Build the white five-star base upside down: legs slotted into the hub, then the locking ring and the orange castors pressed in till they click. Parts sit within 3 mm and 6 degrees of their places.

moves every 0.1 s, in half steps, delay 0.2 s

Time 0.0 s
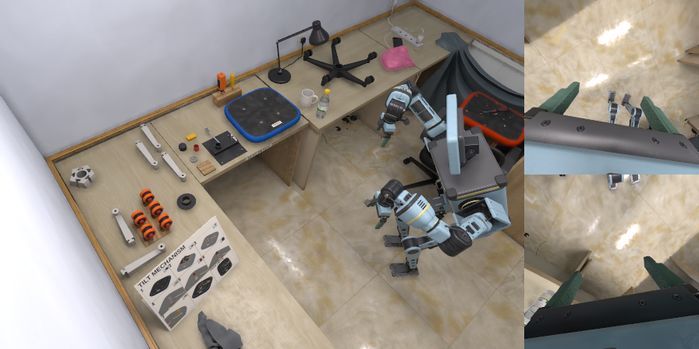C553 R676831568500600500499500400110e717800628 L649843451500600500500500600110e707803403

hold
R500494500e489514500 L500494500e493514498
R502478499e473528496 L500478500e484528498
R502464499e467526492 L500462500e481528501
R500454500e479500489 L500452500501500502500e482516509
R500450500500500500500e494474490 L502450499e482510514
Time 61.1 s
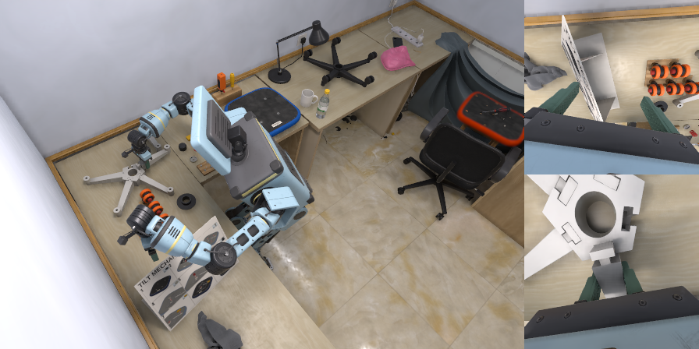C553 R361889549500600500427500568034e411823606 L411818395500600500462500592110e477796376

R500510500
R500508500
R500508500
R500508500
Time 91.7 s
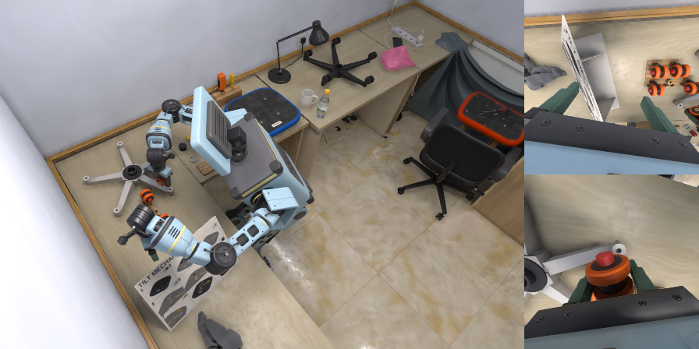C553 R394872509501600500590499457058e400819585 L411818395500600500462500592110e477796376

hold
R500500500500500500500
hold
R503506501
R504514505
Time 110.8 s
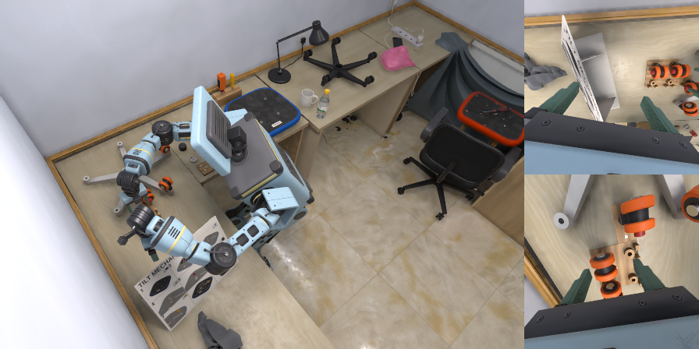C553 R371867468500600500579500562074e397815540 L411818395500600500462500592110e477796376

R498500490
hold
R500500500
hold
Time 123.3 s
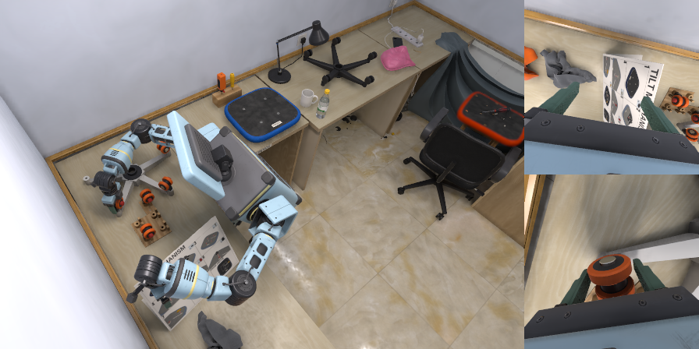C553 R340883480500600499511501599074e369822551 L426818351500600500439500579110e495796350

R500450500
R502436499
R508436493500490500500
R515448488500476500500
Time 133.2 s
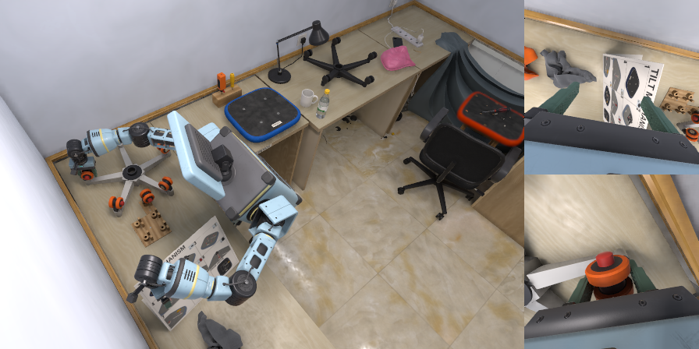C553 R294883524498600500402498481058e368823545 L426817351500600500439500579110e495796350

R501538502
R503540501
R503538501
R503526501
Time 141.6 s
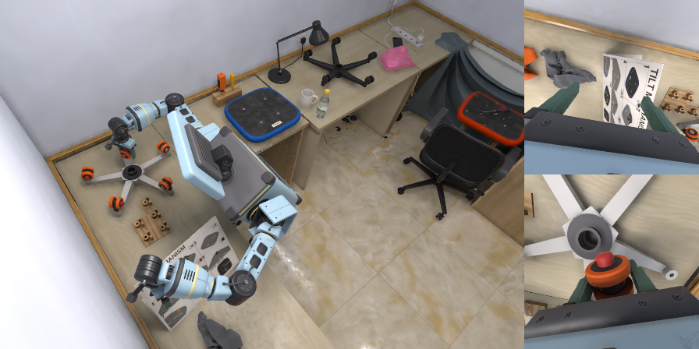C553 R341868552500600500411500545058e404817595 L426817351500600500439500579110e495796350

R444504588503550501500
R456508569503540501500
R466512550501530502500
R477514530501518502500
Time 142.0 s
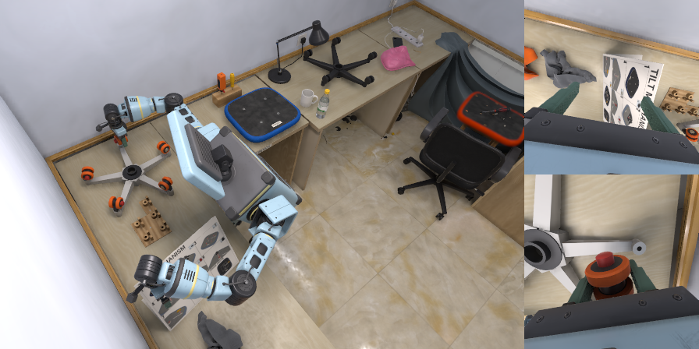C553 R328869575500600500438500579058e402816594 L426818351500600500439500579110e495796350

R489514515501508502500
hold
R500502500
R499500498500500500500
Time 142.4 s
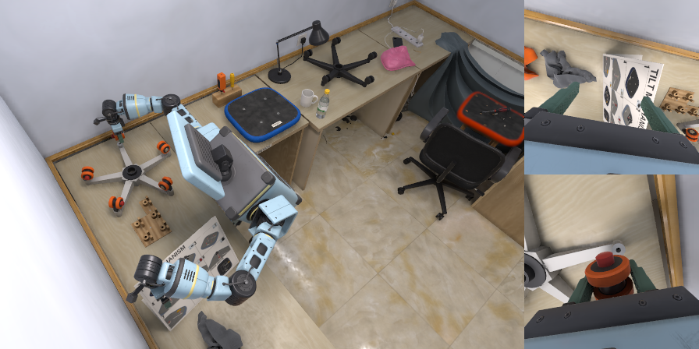C553 R323872583499600501451499587058e399816592 L426818351500600500439500579110e495796350

hold
hold
R497506497
R493514492502500499500
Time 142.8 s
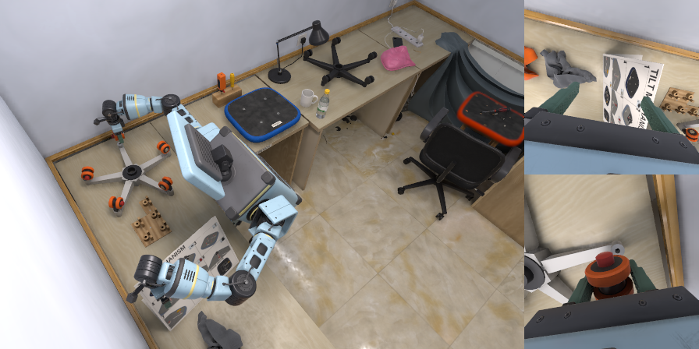C553 R323872583499600501452499588058e399816592 L426818351500600500439500579110e495796350

R492520490
R493520492
R496516495
R499510498
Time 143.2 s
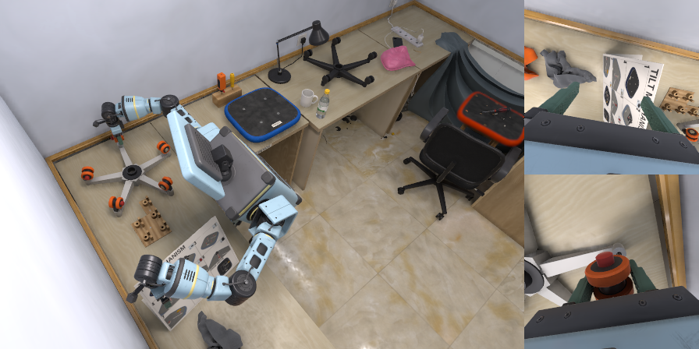C553 R322875581500600502452499588058e398817591 L426818351500600500439500579110e495796350

R500506500
R500506500
R500508500
R500510500
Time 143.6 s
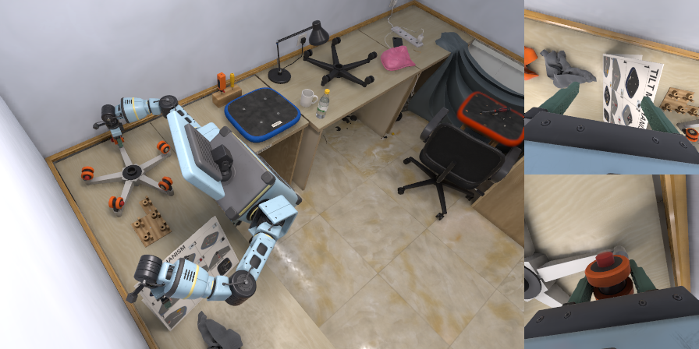C553 R321878581500600502452499588058e397817590 L426818351500600500439500579110e495796350

R500506500
hold
hold
R500506500
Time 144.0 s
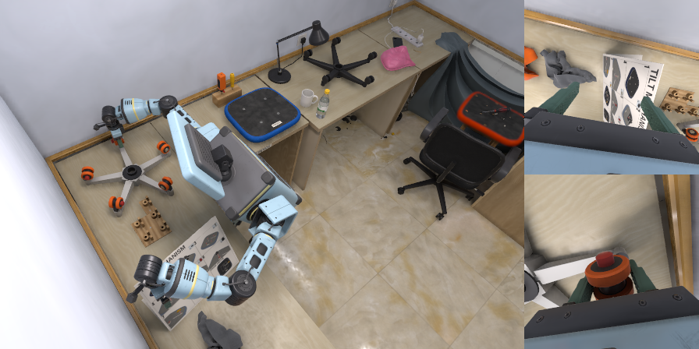C553 R321880581500600501452499588058e397817590 L426818351500600500439500579110e495796350

R500512500
R500516500
R500516500
R500518500
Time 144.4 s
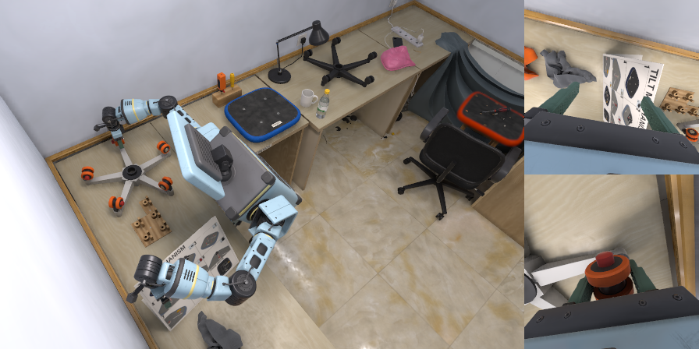C553 R321882581500600502452499588058e397817590 L426818351500600500439500579110e495796350

R500520500
R502526499
R500532500
R500536500
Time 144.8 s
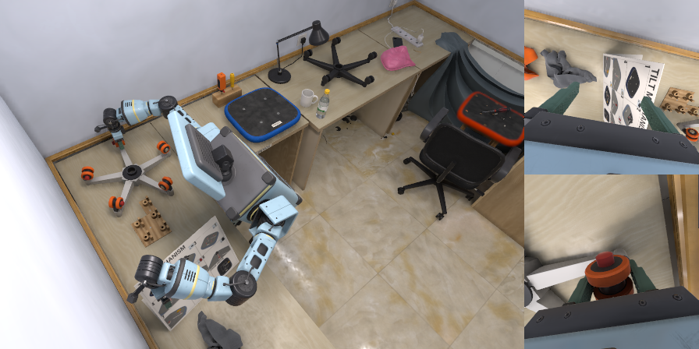C553 R321884581498600502452497588058e396817590 L426818351500600500439500579110e495796350

R502540499
hold
R502538499
R502528499
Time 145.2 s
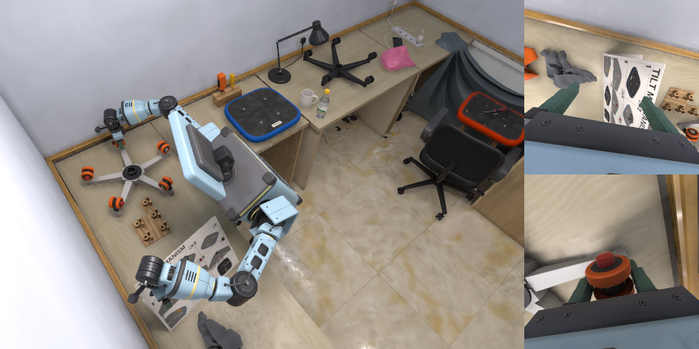C553 R321884581498600503452496588058e396817590 L427818351500600500439500579110e495796350

R502516499
R502506499
R502498499497498497509
R502494499
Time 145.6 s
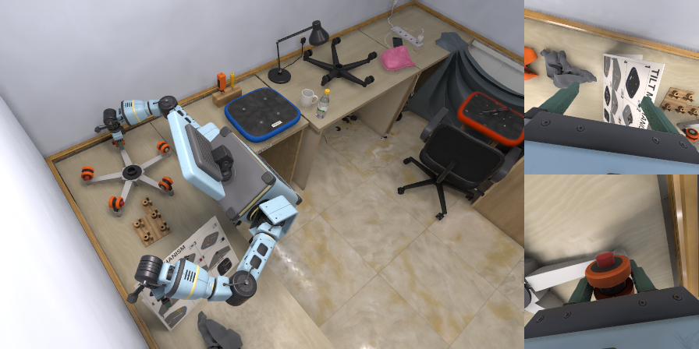C553 R321884581498600503452497588057e397817590 L426818351500600500439500579110e495796350

R502492499
hold
hold
hold
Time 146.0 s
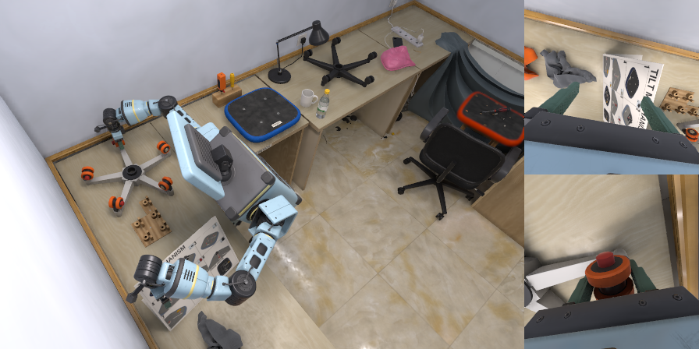C553 R321883581499600502452497588058e397817590 L426818351500600500439500579110e495796350

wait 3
R502498499499500498517
hold
R500500500497498499500
hold
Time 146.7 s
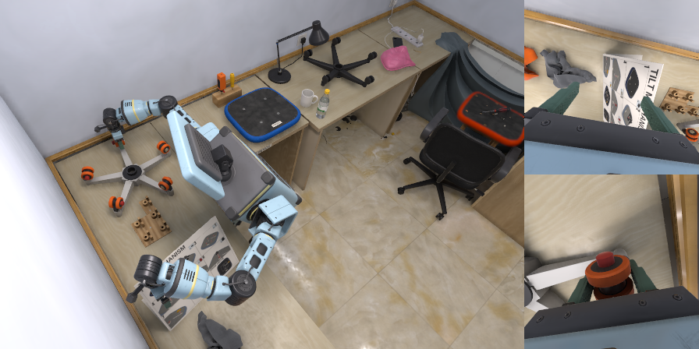C553 R321883581499600503452497588065e397817590 L426818351500600500439500579110e495796350

R500500500
R499486498
R499468498
R500442500
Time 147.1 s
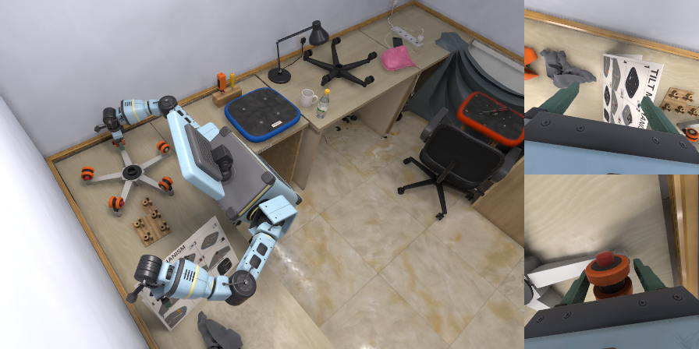C553 R321883581500600501451499587075e397817590 L426818351500600500439500579110e495796350

R503418501
R514402497
R528398489
R546416480
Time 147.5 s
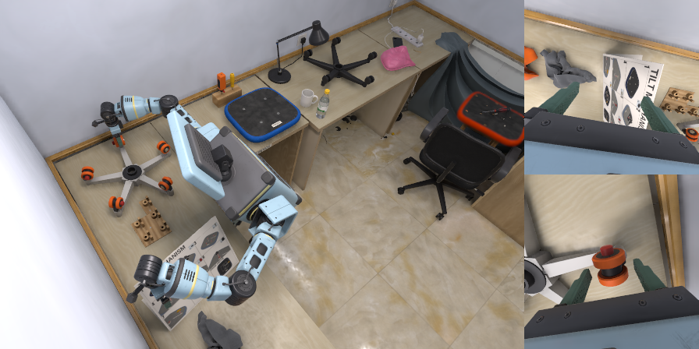C553 R321870581499600501451499587075e397816591 L426818351500600500439500579110e495796350

R560442477
R560466477e535502525
R551484478
R537496484
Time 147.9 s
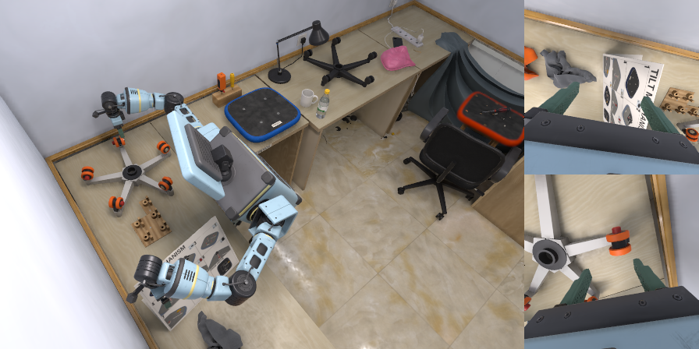C553 R330852577499600502451498587075e403814595 L426818351500600500439500579110e495796350

R522502491
R510502494
hold
R500500500
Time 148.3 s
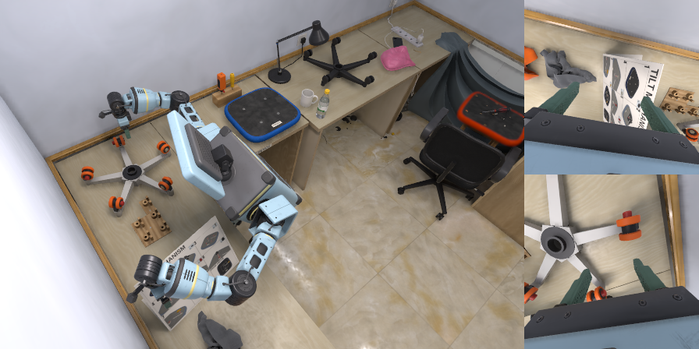C553 R339850574499600502452498587075e409815598 L426818351500600500439500579110e495795350

hold
hold
hold
hold
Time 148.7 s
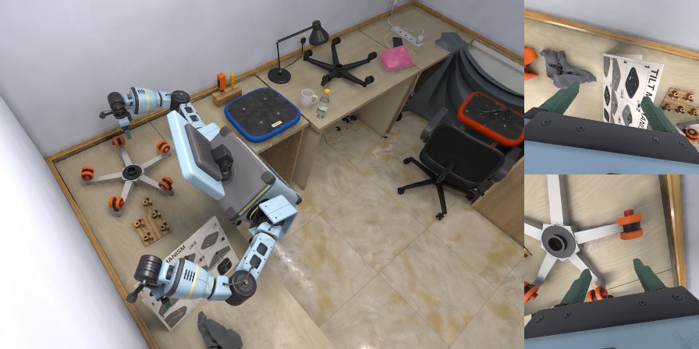C553 R339850573500600501451499587075e409815598 L426818351500600500439500579110e495795350

hold
hold
hold
hold
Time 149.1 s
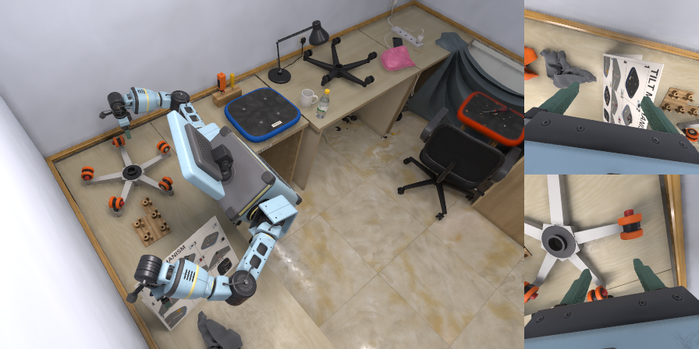C553 R339850573500600501451499587075e409815598 L426818351500600500439500579110e495795350

done
